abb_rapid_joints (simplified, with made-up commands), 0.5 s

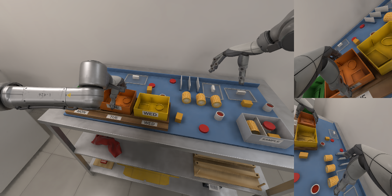R joints 57 86 -35 121 93 -67 17, 589 -326 214, 0 0 -100, 82 57 0, 104, tips 9 -10 133, 25 112 135, 6 113 135, -11 113 131. L joints 69 60 -70 134 41 -82 79, 590 132 92, 9 5 -100, -98 21 -7, 104, tips 9 11 132, 25 -112 133, 6 -112 135, -11 -112 132. Torso joints 640. Base. Head 0 42. Camera 139 -1 495, 74 0 -67, 0 -100 0
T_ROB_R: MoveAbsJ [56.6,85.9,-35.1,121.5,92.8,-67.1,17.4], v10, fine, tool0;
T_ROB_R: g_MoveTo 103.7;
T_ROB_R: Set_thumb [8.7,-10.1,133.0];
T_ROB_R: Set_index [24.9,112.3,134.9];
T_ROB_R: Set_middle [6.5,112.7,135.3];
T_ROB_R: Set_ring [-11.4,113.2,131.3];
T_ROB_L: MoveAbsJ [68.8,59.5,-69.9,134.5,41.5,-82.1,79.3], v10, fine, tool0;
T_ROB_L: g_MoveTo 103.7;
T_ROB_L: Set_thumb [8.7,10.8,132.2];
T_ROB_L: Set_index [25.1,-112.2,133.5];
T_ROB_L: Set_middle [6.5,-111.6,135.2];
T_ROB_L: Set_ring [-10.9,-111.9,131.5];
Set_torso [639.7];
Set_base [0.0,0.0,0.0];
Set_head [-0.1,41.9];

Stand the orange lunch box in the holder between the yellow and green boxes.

T_ROB_R: MoveAbsJ [56.5,85.9,-35.1,121.5,92.9,-67.0,17.4], v10, fine, tool0;
T_ROB_R: Set_thumb [8.8,-9.9,133.1];
T_ROB_R: Set_index [24.9,112.2,134.9];
T_ROB_R: Set_middle [6.5,112.7,135.4];
T_ROB_R: Set_ring [-11.4,113.1,131.4];
T_ROB_L: MoveAbsJ [68.0,59.8,-68.8,133.0,45.4,-79.7,78.5], v20, fine, tool0;
T_ROB_L: g_MoveTo 89.6;
T_ROB_L: Set_thumb [3.8,-2.8,132.2];
T_ROB_L: Set_index [24.0,-96.2,136.5];
T_ROB_L: Set_middle [6.5,-96.3,135.3];
T_ROB_L: Set_ring [-10.9,-104.9,132.5];
